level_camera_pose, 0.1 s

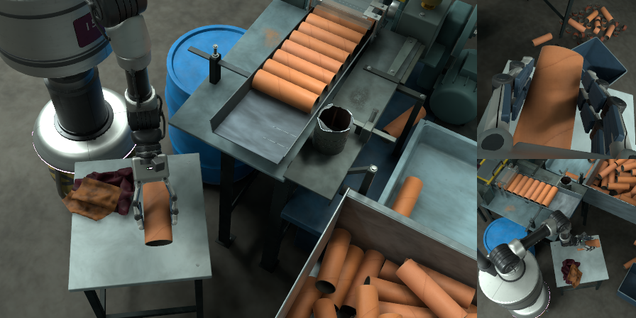R -150 1214 661, 14 65 -75, -98 -1 -19, 68. Camera 1870, 3 82 57, 100 -4 0
R463804415514565425402499481068

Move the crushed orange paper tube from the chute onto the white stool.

R460816416518565426403500476059
